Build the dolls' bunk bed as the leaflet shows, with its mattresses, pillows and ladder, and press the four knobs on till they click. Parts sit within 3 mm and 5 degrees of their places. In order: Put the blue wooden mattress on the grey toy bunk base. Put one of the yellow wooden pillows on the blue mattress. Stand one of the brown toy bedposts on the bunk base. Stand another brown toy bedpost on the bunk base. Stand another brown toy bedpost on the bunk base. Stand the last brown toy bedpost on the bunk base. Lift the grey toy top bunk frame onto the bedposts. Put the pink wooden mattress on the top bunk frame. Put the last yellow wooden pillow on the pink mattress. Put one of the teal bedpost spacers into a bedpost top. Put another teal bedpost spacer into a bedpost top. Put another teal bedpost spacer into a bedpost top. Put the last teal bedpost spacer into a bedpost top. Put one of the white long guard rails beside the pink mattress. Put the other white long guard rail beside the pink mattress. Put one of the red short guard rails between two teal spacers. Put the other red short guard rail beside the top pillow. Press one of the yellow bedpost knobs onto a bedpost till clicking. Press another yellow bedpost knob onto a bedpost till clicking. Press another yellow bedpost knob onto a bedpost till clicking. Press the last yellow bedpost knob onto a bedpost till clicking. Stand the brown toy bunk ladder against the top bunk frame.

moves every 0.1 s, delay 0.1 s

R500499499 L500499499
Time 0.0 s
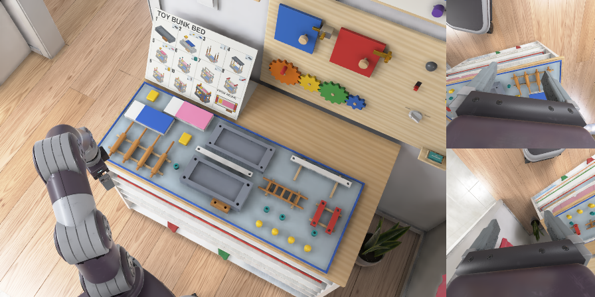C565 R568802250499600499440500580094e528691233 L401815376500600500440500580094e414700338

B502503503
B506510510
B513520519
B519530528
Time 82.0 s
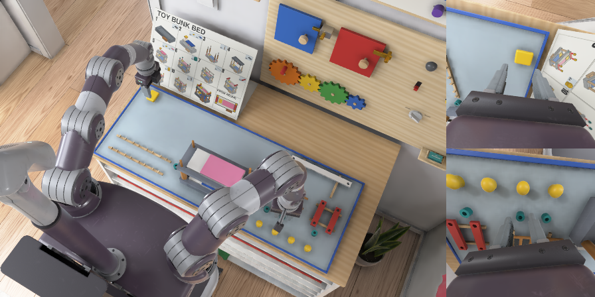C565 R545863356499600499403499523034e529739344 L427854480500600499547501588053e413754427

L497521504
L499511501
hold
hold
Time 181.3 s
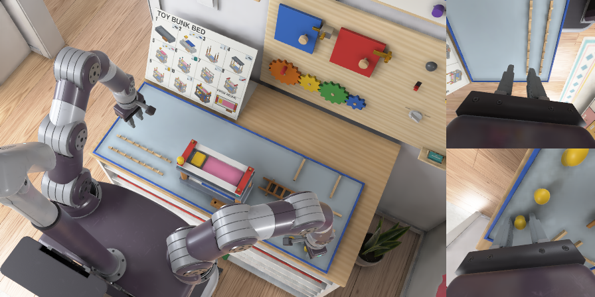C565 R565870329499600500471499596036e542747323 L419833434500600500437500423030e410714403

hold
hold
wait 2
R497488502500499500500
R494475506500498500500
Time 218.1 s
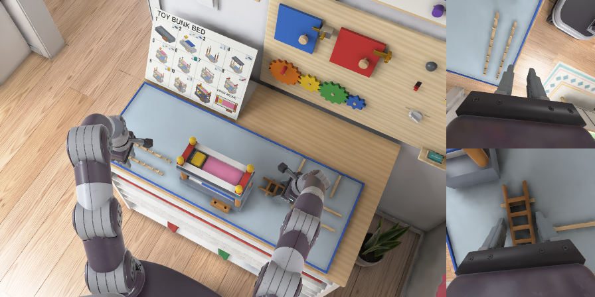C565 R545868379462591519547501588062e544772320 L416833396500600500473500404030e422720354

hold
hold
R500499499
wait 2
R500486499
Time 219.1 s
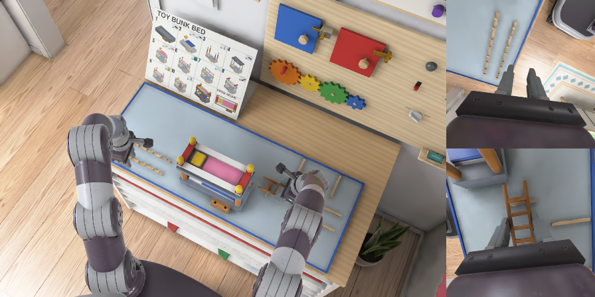C565 R544858375469592523544493589047e543759318 L416833396500600500473500404030e422720354

R486479447509485475500
R484484448508484473500
R482487452507483473500
R479490457506482474500
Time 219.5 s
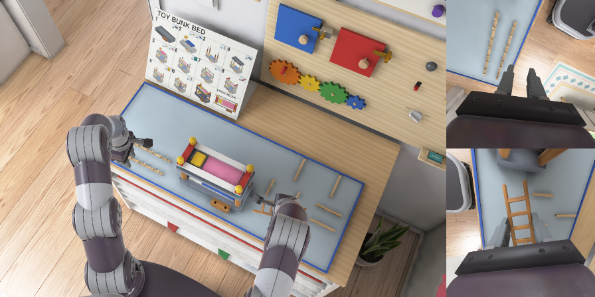C565 R539850357493595531522471593047e531736305 L416833396500600500473500404030e422720354

R477490464506482475500
R474490472506481476500
R471490480506480476500e469493485 Le500500499
R470490491506479476500e470495498
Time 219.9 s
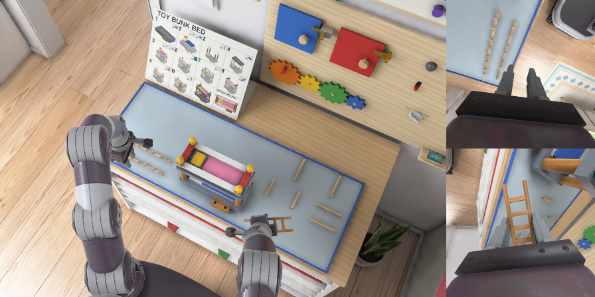C565 R529846342518589541484461591047e515733287 L416833396500600500473500404030e422720354

R470489503506479477500
R473489518506479477500
R476490530506479477500
R472491532507479477500
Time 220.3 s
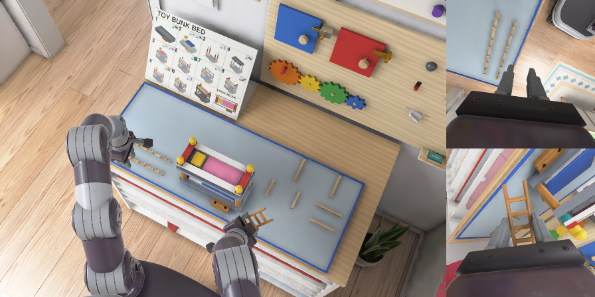C565 R516841345534574558441469574047e502732288 L416833396500600500473500404030e422720355

R466491528508479477500
R457493520509481477500
R453496515509484477500
R462504517508490481500
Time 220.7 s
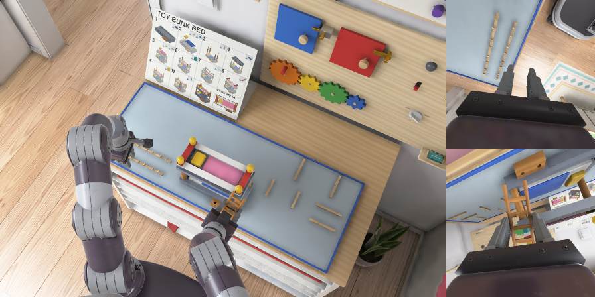C565 R501838357538555574415488551047e490739293 L416833396500600500473500404030e422720355

R477510522506496486500
R493511521503500492500
R503508515501501498500
R505504507501501501500
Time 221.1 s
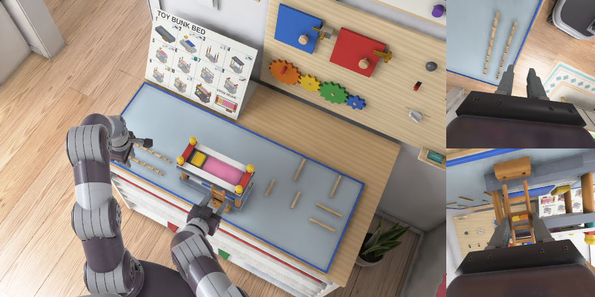C565 R493841365543543579412502547047e480752298 L416833396500600500473500404030e422720355

hold
R500499499
hold
hold
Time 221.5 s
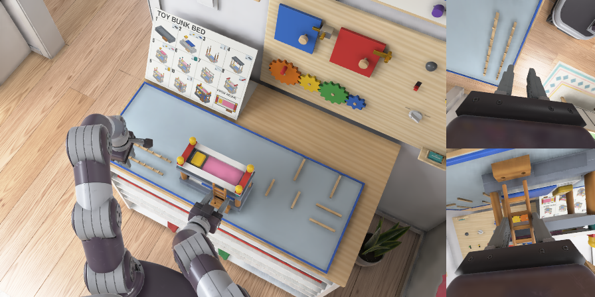C565 R494843367543543580412501547047e480753299 L416833396500600500473500404030e422720354

hold
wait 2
R501505500
R501510501499500499500
R501510501
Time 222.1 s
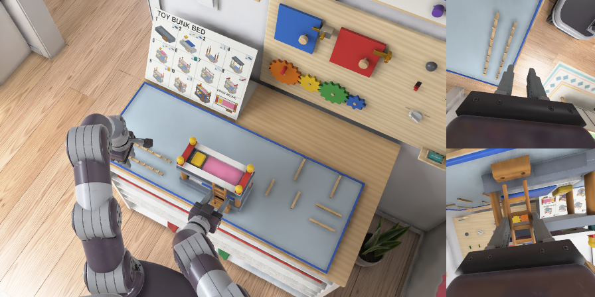C565 R494843367543543579412501547047e480754300 L416833396500600500473500404030e422720355

R500507500
R500503499
hold
hold
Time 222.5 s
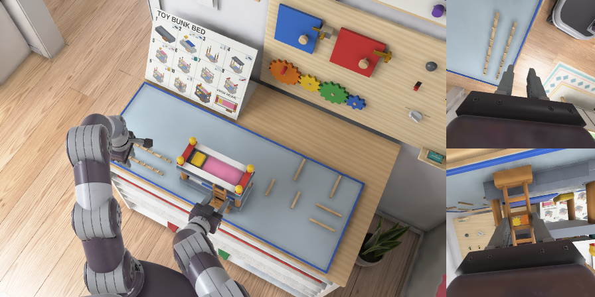C565 R494847367543543579412502547047e480757301 L416833396500600500473500404030e422720355

R500499499
R500500499
R500504499
R501507499
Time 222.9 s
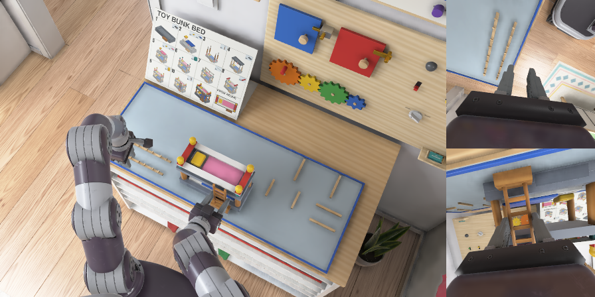C565 R494848367543543579412502547047e480758301 L416833396500600500473500404030e422720355

R501508499
R500506499
hold
hold
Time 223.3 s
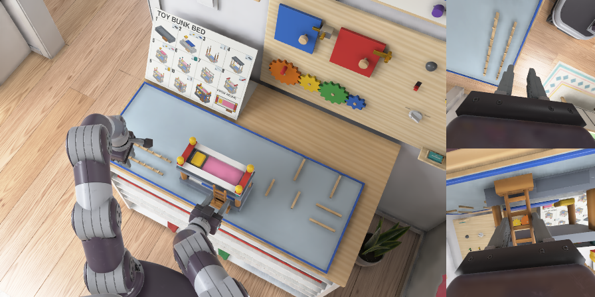C565 R494850368544543579412502547047e480761302 L416833396500600500473500404030e422720355

hold
R500501499500500501509
hold
hold
hold
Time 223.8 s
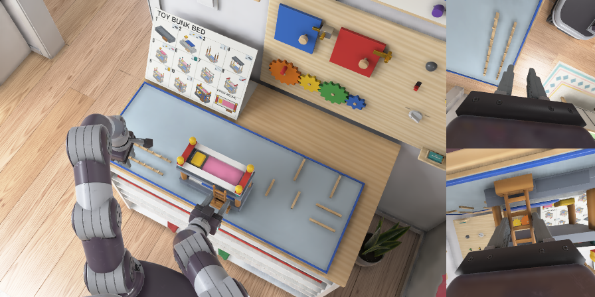C565 R494850367544543579412501548047e479761302 L416833396500600500473500404030e422720355

hold
R500499499500500500500
hold
hold
hold
R500499499500500500510
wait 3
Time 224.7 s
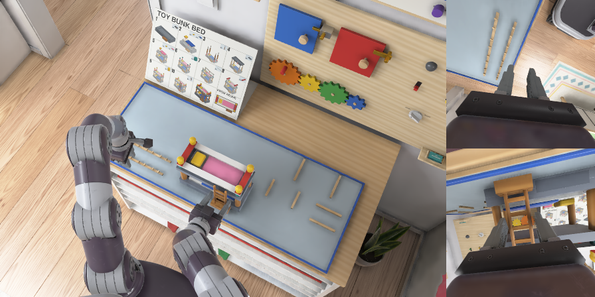C565 R494850368544543579412502548058e479761302 L416833396500600500473500404030e422720355

hold
hold
hold
hold
R501487499
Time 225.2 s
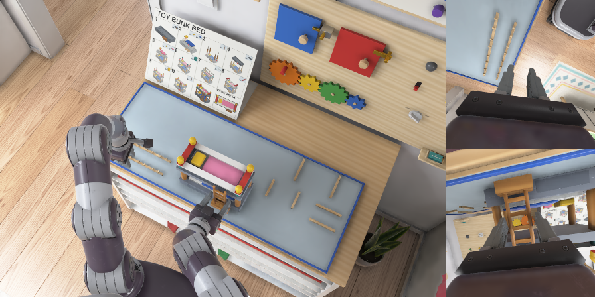C565 R494850368544543579412502548058e479761302 L416833396500600500473500404030e422720355

R501472499500499500500
R500458498
R500450498
R499446499
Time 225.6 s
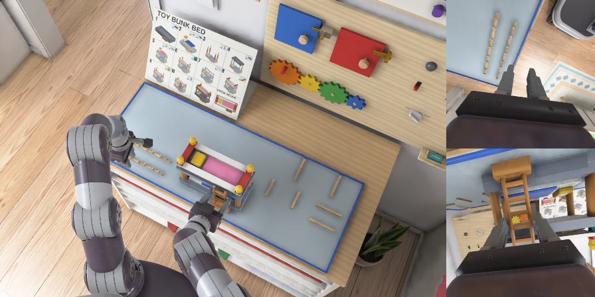C565 R494841367543543579412502547058e481751299 L416833396500600500473500404030e422720355

R500445500
R500445500
R500445499
R500448499
